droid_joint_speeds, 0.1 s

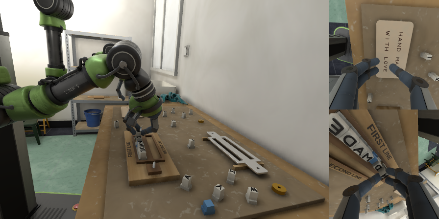R joints 2 11 108 17 -91 -156, 531 -139 873, -20 48 -86, -95 14 29, 7, tips 0 -14 145, 12 13 147, -12 8 146. L joints -4 -9 139 -11 -91 -167, 413 221 900, -1 0 -100, 97 23 -1, 22, tips 0 20 146, 12 -19 147, -12 -19 146. Torso joints 569. Base. Camera 596 -625 1080, 2 96 -27, 100 0 7

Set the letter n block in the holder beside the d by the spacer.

[-0.02, 0.01, -0.04, -0.01, 0.03, 0.01, 1.00, 0.000, 0.000, 0.000, 0.000, 0.000, 0.000, 0.000, 0.000, 0.000, 0.00, 0.00, 0.00, 0.00, 0.00, 0.00, 0.83, 0.000, 0.000, 0.000, 0.000, 0.000, 0.000, 0.000, 0.000, 0.000, 0.000, 0.000, 0.000, 0.00]
